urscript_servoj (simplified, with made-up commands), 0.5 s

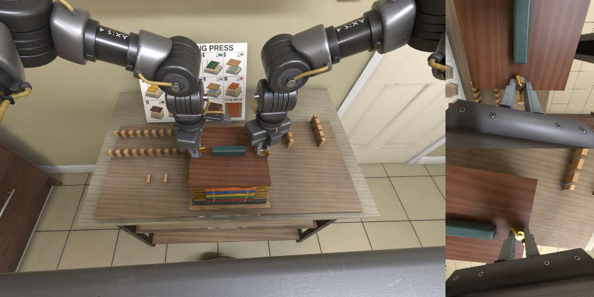R joints 101 16 -120 111 -62 1 -17, 465 -139 189, 0 -1 -100, 33 -95 1, 18. L joints 99 5 -116 102 -63 4 82, 470 55 189, -1 0 -100, -97 23 1, 18. Torso joints 864. Base. Camera 121 -5 727, 55 -3 -84, -6 -100 0
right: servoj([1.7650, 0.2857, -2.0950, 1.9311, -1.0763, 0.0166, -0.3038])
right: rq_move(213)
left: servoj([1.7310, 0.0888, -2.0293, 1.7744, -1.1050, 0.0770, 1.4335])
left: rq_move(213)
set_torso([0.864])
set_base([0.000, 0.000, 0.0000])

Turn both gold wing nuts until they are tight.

right: servoj([1.7174, 0.3106, -2.0175, 1.9262, -1.1477, -0.0030, 0.5478])
right: rq_move(234)
left: servoj([1.7962, 0.0540, -2.1358, 1.7908, -0.9897, 0.1081, 0.5963])
left: rq_move(233)
set_base([0.000, 0.000, 0.0002])
